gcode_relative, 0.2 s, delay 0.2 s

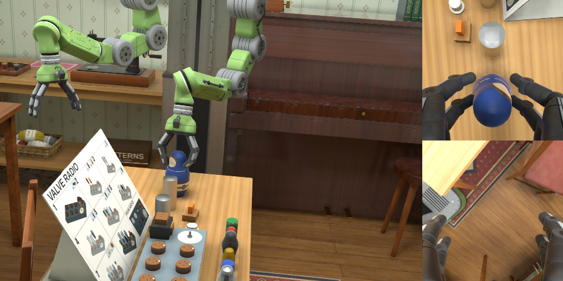R 450 -368 226, 7 9 -99, 75 -66 -1, 126, tips 18 -74 147, 18 74 147, -18 74 147, -18 -74 147. L 512 56 118, 31 -1 -95, -3 -100 0, 47, tips 18 32 146, 18 -32 147, -18 -32 146, -18 32 146. Base. Camera 2008 366 759, -93 -13 -35, -16 99 6

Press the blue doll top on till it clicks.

T1 G91 G1 X0.3 Y0.0 Z-0.2
T2 G91 G1 X0.5 Y-0.3 Z10.1 A0.0 B0.0 C0.0 S47.5
T2 M100 (ring) 0.0 -1.1 0.0
